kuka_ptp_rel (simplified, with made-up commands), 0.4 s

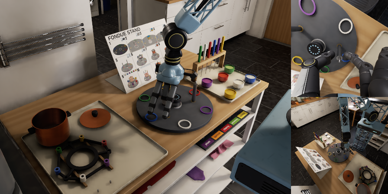R joints 48 47 47 125 -63 37 -60, 574 -75 110, 0 1 -100, -28 96 1, 26, tips 0 -26 176, 30 123 158, 0 23 178, -30 124 157. Torso joints 645. Camera 71 637 727, 55 -61 -57, -74 -67 0

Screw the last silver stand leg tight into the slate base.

PTP_REL {A1 4.16, A2 3.82, A3 5.85, A4 0.11, A5 -5.26, A6 5.11, A7 -34.51}
GRIP(25.2)
